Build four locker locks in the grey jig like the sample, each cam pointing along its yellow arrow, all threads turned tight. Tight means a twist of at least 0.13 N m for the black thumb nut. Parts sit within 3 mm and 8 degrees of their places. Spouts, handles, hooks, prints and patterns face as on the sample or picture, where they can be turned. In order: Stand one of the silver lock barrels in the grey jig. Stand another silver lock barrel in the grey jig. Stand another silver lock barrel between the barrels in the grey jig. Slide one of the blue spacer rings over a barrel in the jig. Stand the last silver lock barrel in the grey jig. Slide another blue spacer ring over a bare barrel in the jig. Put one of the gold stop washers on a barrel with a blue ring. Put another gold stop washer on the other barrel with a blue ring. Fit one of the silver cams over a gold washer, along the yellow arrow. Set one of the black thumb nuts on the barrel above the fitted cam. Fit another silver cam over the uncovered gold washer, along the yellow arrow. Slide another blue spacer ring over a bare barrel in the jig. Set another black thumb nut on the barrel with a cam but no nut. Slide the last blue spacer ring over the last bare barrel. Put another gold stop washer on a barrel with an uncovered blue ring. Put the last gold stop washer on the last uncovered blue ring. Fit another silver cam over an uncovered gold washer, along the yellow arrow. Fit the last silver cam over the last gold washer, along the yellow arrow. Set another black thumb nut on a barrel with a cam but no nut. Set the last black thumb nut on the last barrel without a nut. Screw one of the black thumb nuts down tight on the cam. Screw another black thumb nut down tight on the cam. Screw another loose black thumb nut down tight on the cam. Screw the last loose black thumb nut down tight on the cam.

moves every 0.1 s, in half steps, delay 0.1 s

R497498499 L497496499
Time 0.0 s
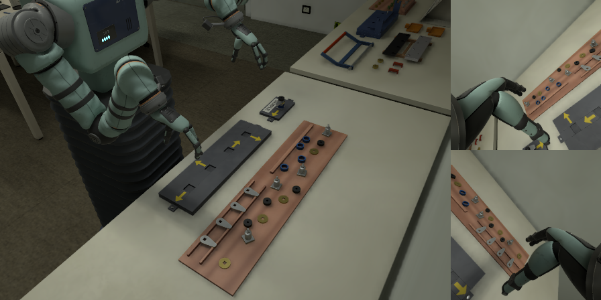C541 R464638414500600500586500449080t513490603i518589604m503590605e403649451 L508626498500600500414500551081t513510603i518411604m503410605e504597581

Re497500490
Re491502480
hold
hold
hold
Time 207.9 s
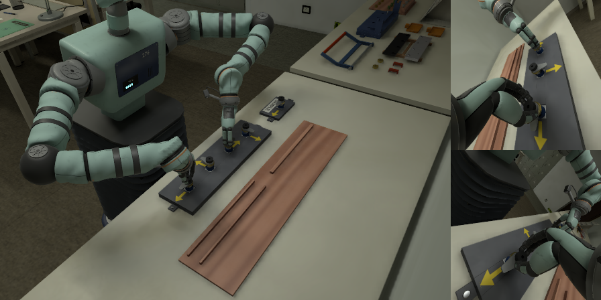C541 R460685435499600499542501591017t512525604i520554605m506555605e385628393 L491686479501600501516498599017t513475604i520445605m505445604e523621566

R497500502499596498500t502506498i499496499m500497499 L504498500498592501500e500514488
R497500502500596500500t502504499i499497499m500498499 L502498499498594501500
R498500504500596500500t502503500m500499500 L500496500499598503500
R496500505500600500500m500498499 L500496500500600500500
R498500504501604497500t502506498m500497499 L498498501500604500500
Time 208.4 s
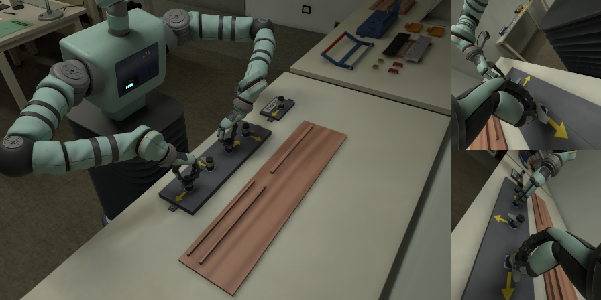C541 R460685435498600499598502522018t512524604i520555605m506556605e377624393 L492686478500600500588499548017t513475604i521445605m505445604e522628558

R499500503500608496500t502506498 L497498499500608500500
R500498504499610498500 L498498501500608500500
R500498504499604498500t501503500i500497500m500498500 L500496500502602499500t500493498i499504499m500504499
R500498504497582499500t500501500i500499500m500499500 L500496500501580497500t500498500i500501500m500501500
R500496504497556499500t500499500i500501500m500501500 L498498501501554497500t500501500i500499500m500499500
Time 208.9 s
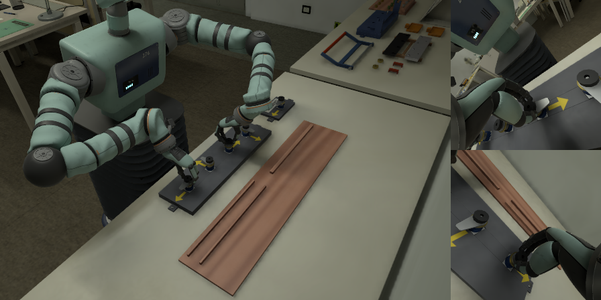C541 R460685435499600501575501434019t512524604i520555605m506556605e393633395 L492686478499600500590500457018t513475604i520445605m505444605e517629536

R500496504497528499500t500499500i500502500m500502500 L498496504501528497500t500501500i500498500m500498500
Rt500498500i500503500m500502500 Lt500502500i500498500m500498500
R499498503t500498500i500503500m500503500 L499498503t500502500i500497500m500497500
Rt500497500i500503500m500503500 Lt500502500i500498500
Rt500497500m500502500 Lt500503500i500499500
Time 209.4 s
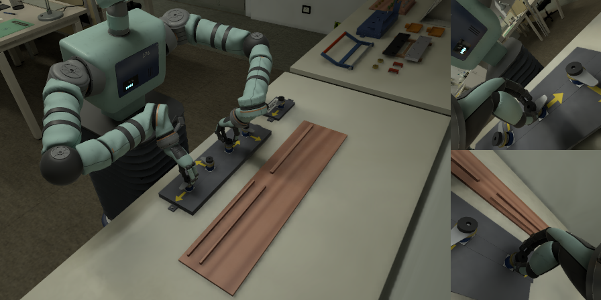C541 R461685435500600500566500425025t512522604i520559605m506559605e397633396 L492686478500600500584500446024t513478604i521441605m505441605e516629533

R499496503500492500500t501497500i500502500 L499496503500492500500i500499500m500499500
R499494503500470500500 L499494503500470500500t499503500m500499500
R498492501502444499500 L499492503498444501500i499499500e515500542
R496492500502418499500t500499501 L498492504498416501500e521500564
R497494502500400500500 L498494504500398500500i500499500
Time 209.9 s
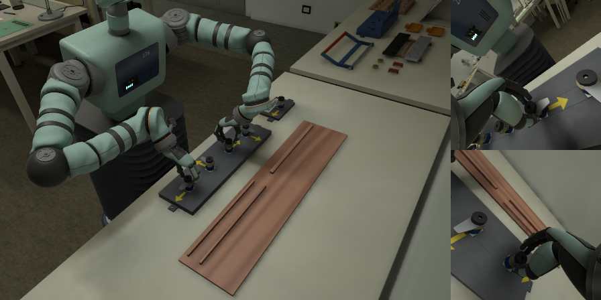C541 R460685435499600501590501457029t513519604i520561605m506560605e385631394 L492685478500600500599500484029t513481604i520440605m505440605e519628543

R497496502500392500500t500499500 L499496505500392500500
R498496501502392499500 L500496504498394501500
R501496497502396499500m500501501 L499498503498398501500
R502494496502402499500 L499500503500400500500
R502494499502404499500 L498498501500402500500
